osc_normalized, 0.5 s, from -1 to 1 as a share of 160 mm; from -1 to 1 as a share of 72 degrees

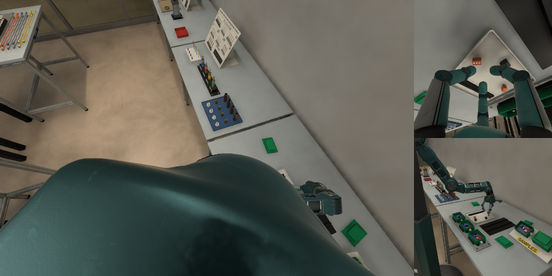R 344 -381 58, 0 17 -99, -85 52 9, 31, tips 0 -24 153, 21 12 152, -21 12 152. Base. Camera 86 25 859, 39 19 -90, 43 -90 0

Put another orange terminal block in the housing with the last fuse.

[0.070, -0.023, -0.010, 0.003, 0.001, 0.026, 0.57, 0.000, 0.000, 0.000, 0.000, 0.000, 0.000, 0.000, 0.000, 0.000, 0.000, 0.000, 0.000]
